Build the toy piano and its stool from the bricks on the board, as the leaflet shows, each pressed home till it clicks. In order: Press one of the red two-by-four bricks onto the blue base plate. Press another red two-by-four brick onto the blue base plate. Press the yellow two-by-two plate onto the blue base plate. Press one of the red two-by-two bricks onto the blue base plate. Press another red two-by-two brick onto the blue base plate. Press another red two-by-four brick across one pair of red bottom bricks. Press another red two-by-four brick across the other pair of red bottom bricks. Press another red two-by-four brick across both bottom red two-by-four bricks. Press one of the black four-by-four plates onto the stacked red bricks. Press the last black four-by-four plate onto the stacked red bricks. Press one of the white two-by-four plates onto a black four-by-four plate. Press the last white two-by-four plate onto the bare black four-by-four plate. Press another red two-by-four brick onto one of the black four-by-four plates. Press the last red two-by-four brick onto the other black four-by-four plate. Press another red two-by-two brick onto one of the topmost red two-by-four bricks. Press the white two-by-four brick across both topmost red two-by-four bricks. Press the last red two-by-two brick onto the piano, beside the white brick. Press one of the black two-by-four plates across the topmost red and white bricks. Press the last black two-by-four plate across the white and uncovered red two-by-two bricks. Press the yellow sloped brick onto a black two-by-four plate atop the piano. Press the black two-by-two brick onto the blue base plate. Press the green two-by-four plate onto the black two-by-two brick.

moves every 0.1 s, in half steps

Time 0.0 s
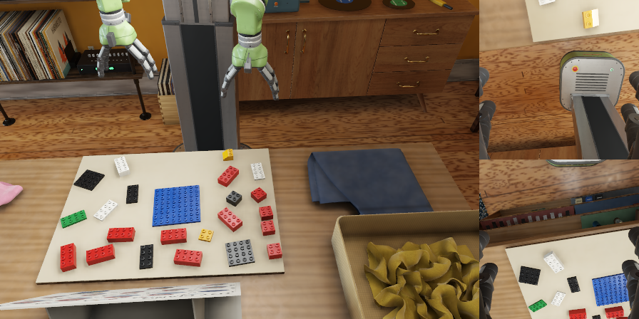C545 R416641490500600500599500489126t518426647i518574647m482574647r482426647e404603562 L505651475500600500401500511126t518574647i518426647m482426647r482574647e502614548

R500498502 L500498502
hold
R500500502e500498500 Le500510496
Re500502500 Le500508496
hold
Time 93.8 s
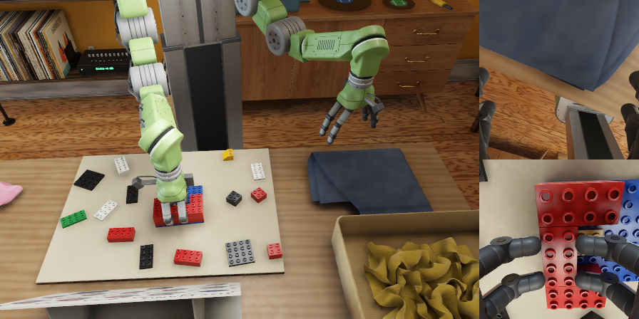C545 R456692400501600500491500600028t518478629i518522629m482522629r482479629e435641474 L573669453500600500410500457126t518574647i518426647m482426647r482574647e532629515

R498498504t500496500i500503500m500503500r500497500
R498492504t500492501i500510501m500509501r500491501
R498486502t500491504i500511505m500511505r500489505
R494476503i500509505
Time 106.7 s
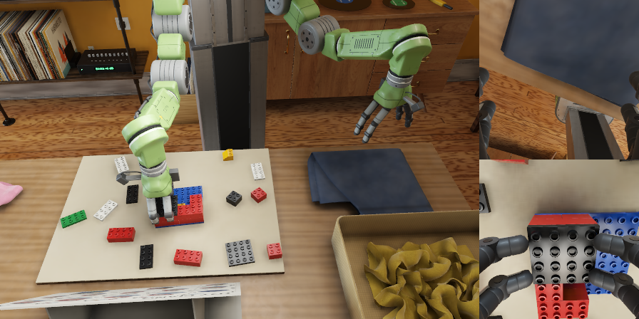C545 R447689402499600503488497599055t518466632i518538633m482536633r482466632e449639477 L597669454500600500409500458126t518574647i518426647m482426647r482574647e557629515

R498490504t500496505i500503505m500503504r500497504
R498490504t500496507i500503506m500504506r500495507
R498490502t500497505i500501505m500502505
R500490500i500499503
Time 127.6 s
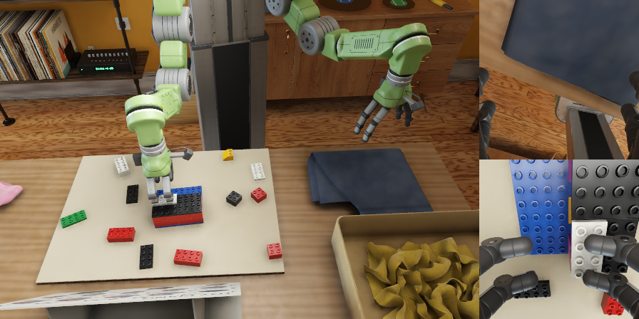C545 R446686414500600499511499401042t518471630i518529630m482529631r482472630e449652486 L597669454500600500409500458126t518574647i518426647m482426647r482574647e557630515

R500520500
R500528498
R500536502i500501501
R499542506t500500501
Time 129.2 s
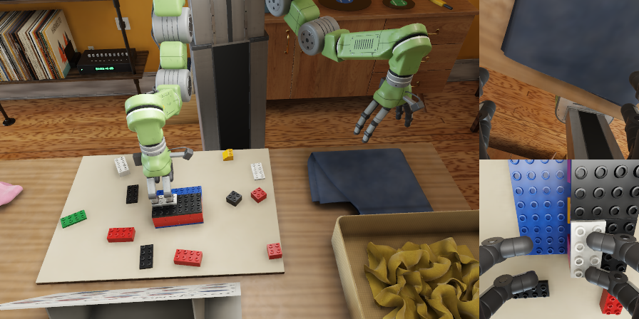C545 R446685414500600499512499401046t518471631i518533637m482534636r482472630e449652486 L597669454500600500409500458126t518574647i518426647m482426647r482574647e557630515

R526480501504490500500i500504500m500502500
R553482505502476500500i500499497m500497497
R577488510500460500500i500495495m500495495
R597496525500440500500i500494495m500495495
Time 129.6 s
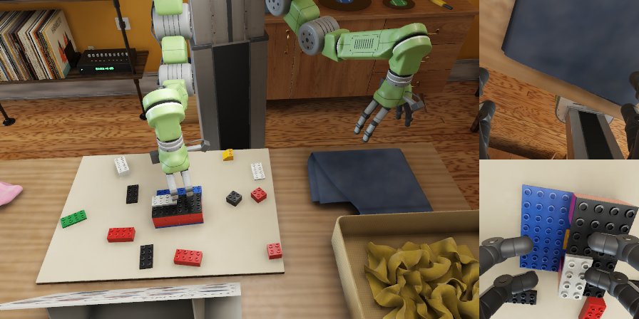C545 R459682415500600500534500406045t518471631i518532633m482531633r482472630e452648486 L597669454500600500409500458126t518574647i518426647m482426647r482574647e557630515

R604504540500426500500
R601510550500420500500
R594514553502418498500
R590518555502418498500
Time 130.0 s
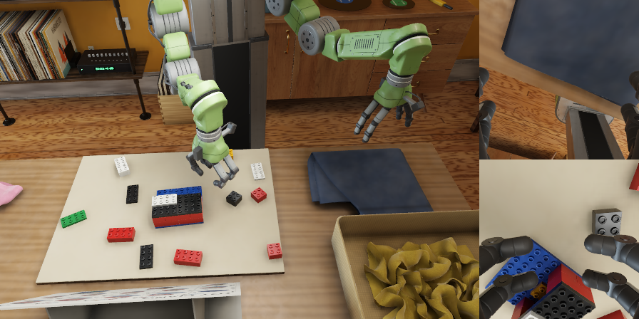C545 R481685425499600500581501441042t518471631i518529631m482529631r482472630e455648492 L598669454500600500409500458126t518574647i518426647m482426647r482574647e557630515

R590520557500418498500
R592520561500418498500
R593520563502422498500
R584516556502436498500
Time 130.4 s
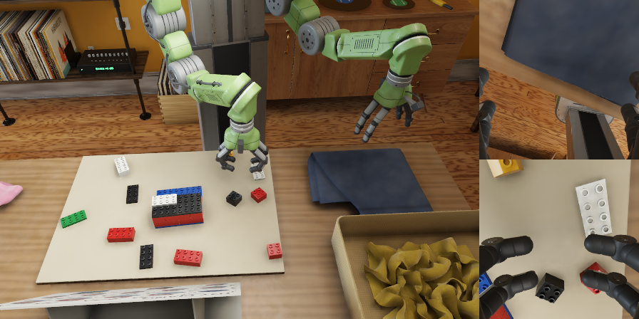C545 R500689438499600500600501496042t518471631i518529631m482529631r482472630e457650497 L598669454500600500409500458126t518574647i518426647m482426647r482574647e557630515

R567514548500452498500
R546510534500470498500
R528506521502484498500
R513502511502494498500
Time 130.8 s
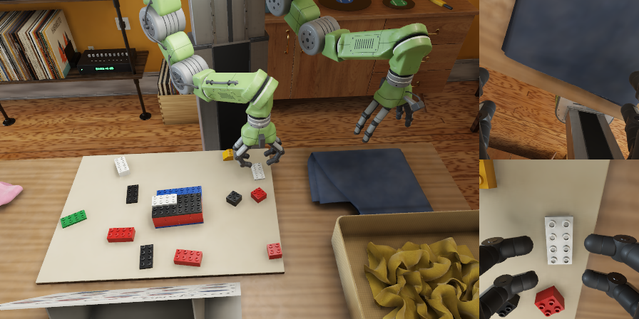C545 R510691444499600500599501516042t518471631i518529631m482529631r482472630e459651498 L598669454500600500409500458126t518574647i518426647m482426647r482574647e557630515

hold
hold
hold
R496520496
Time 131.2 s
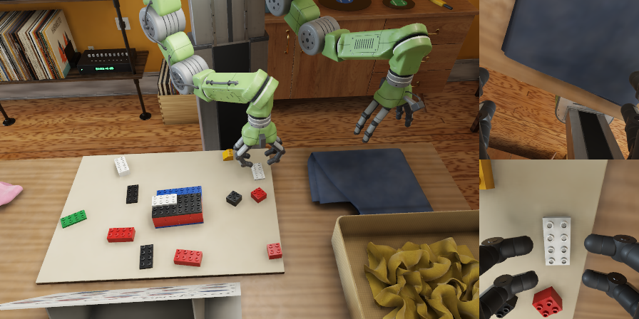C545 R510691444500600500599500516042t518471631i518529631m482529631r482472630e460651498 L598669454500600500409500458126t518574647i518426647m482426647r482574647e557630515

R495542492500502498500
R495546494
R498536498
R498526502
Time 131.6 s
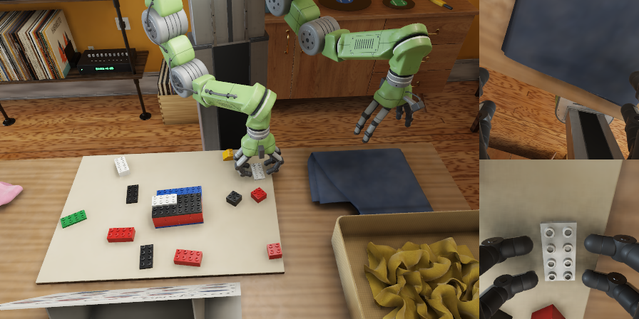C545 R509700443500600500599500515042t518471631i518529631m482529631r482472630e459654499 L598669454500600500409500458126t518574647i518426647m482426647r482574647e557630515

R498518502
hold
hold
R498500502
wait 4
R498502502
hold
Rt501501499
hold
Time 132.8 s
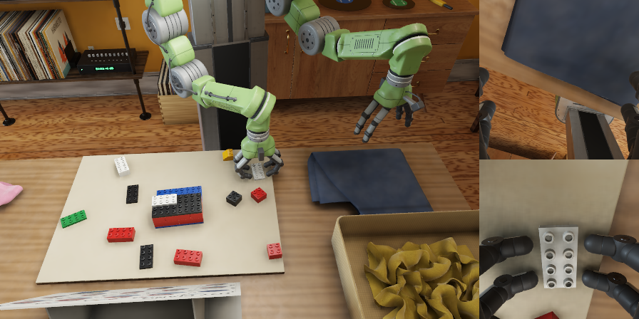C545 R509702443501600500599499515042t519471630i518529631m482529631r482472630e458655499 L598669454500600500409500458126t518574647i518426647m482426647r482574647e557630515

hold
Rt500505500i500495500m500495500r500505500
Rt499505501
Ri500495500m500495500
Ri500495500m500495500r500505500
